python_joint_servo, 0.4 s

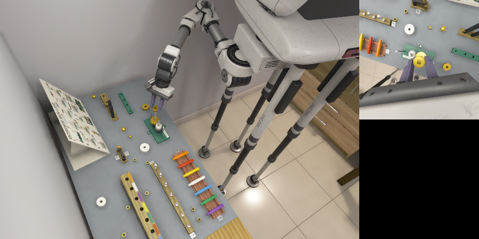R joints 91 101 -88 143 -85 63 10, 574 -39 157, 25 24 -94, 69 -73 0, 28. Torso joints 587. Base. Camera 761 652 1056, -25 -54 -81, -95 29 10
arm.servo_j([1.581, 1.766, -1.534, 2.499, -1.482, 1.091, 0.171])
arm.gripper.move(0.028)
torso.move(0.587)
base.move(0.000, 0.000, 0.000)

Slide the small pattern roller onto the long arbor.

arm.servo_j([1.574, 1.757, -1.566, 2.499, -1.515, 1.079, 0.179])
arm.gripper.move(0.000)
